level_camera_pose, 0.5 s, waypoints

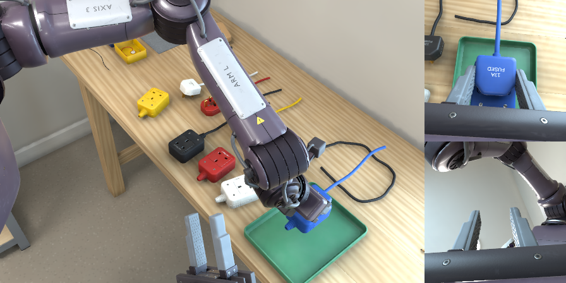R -9 536 341, -18 -70 69, -73 57 39, 38. L 205 727 520, 50 77 39, 62 0 -79, 49. Camera 849, 0 73 68, 100 0 0
R498634335482430569427557539038 L551682380550577539562500421049

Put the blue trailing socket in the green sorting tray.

R498634336482430570427557539038 L551697380550577539561500421039
